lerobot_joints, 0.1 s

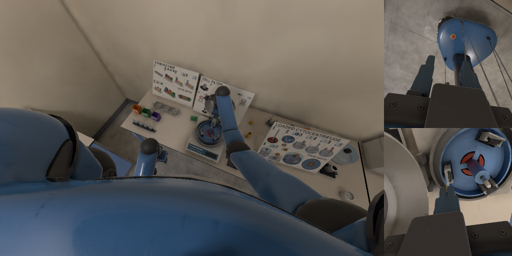R joints -18 32 67 0 -100 120, 597 -47 220, 0 0 -100, -98 20 0, 0. L joints 3 -31 139 0 -108 1, 235 223 221, 0 0 -100, 6 -100 0, 44. Torso joints 828. Base. Camera 92 13 955, 46 10 -88, 20 -98 0
{"right_j1.pos": -18.1, "right_j2.pos": 32.5, "right_j3.pos": 67.2, "right_j4.pos": 0.1, "right_j5.pos": -99.8, "right_j6.pos": 119.6, "right_grip.pos": 0, "left_j1.pos": 2.8, "left_j2.pos": -31.3, "left_j3.pos": 139.1, "left_j4.pos": 0.0, "left_j5.pos": -108.0, "left_j6.pos": 0.7, "left_grip.pos": 47, "t1.pos": 827.6, "forward.pos": 0.0, "left.pos": 0.0, "turn_left.pos": 0.0}

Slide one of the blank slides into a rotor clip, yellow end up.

{"right_j1.pos": -18.1, "right_j2.pos": 32.4, "right_j3.pos": 67.4, "right_j4.pos": 0.1, "right_j5.pos": -99.8, "right_j6.pos": 119.5, "right_grip.pos": 0, "left_j1.pos": 2.7, "left_j2.pos": -31.4, "left_j3.pos": 139.1, "left_j4.pos": 0.0, "left_j5.pos": -108.0, "left_j6.pos": 0.7, "left_grip.pos": 47, "t1.pos": 827.6, "forward.pos": 0.0, "left.pos": 0.1, "turn_left.pos": 0.0}
